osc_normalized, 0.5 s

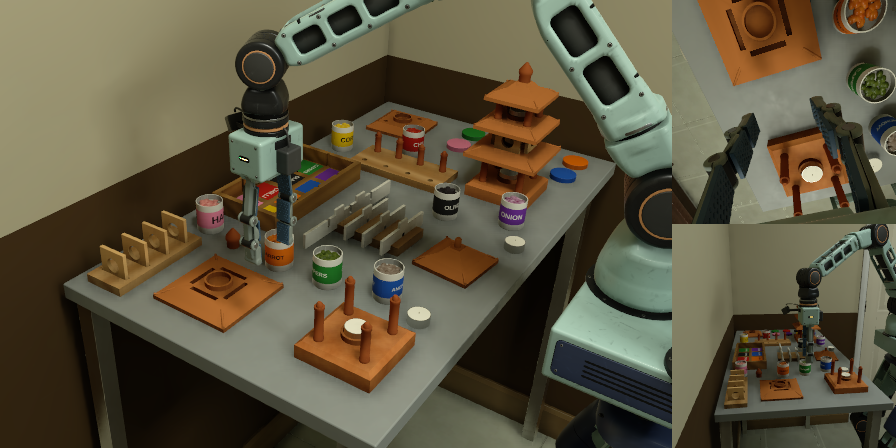R 526 208 140, -2 0 -100, -2 -100 0, 61. Base. Camera -94 974 748, 47 -72 -51, -82 -56 4

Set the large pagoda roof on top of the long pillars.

[0.569, 0.023, -0.213, -0.004, 0.003, 0.014, 0.11, 0.000, 0.000, 0.000]
